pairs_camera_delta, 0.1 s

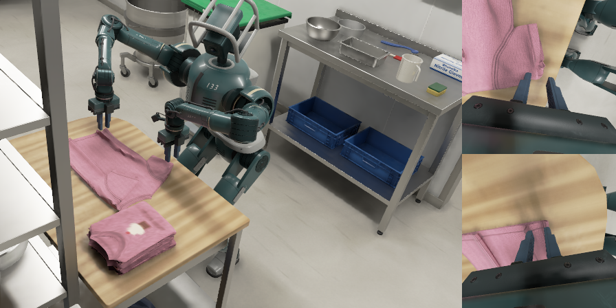R -500 -112 1847, -17 82 55, 71 -29 64, 20. L -218 9 1738, -14 80 58, 71 -33 62, 30. Base. Camera 1892, 14 -80 -58

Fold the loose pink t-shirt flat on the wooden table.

R: position x=-6 y=-1 z=-12 rotation rx=+0.8 ry=+0.6 rz=-0.6 grip=-3 | L: position x=-2 y=+4 z=+3 | base forward=+0 left=+0 turn_left=+0.0
